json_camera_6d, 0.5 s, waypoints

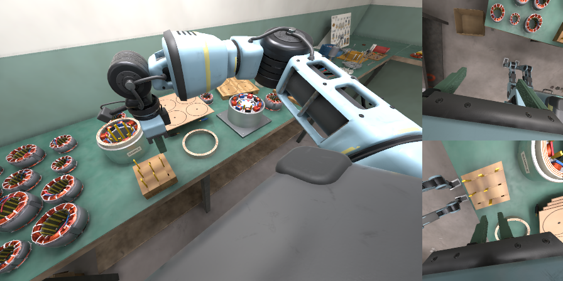R -151 14 423, 0 67 74, -50 -64 58, 23. L -438 178 -118, 0 67 74, 81 -44 39, 110. Base. Head -36 48. Camera 465, 0 -67 -74
{"right": {"position": [-0.151, 0.014, 0.423], "rotation": [-0.866, 0.373, -0.333, -0.500, -0.643, 0.580], "gripper": 0.023}, "left": {"position": [-0.438, 0.178, -0.118], "rotation": [-0.587, -0.604, 0.539, 0.809, -0.436, 0.393], "gripper": 0.110}, "base": [0.000, 0.000, 0.000], "head": [-0.628, 0.839]}

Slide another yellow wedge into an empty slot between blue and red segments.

{"right": {"position": [-0.164, 0.037, 0.434], "rotation": [-0.826, 0.418, -0.378, -0.563, -0.613, 0.554], "gripper": 0.023}, "left": {"position": [-0.438, 0.178, -0.118], "rotation": [-0.588, -0.604, 0.539, 0.809, -0.437, 0.393], "gripper": 0.110}, "base": [0.000, 0.000, 0.000], "head": [-0.628, 0.838]}
